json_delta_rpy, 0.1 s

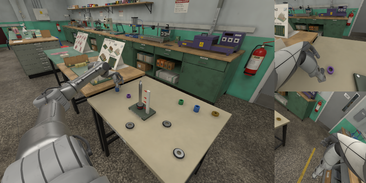R 577 -310 1108, 0 0 -100, 100 0 0, 104, tips 9 -10 133, 25 112 135, 7 113 135, -11 113 131. L 563 760 861, 30 -45 -84, -83 -56 0, 26, tips 15 -22 122, 17 -80 124, 7 -47 80, -11 -44 71. Base. Head 49 32. Camera 113 69 1310, 56 64 -53, 75 -66 0

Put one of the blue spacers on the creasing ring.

{"left": {"position": {"x": -0.1, "y": 18.7, "z": -3.0}, "rotation": {"roll": 0.1, "pitch": 0.0, "yaw": 3.8}}}
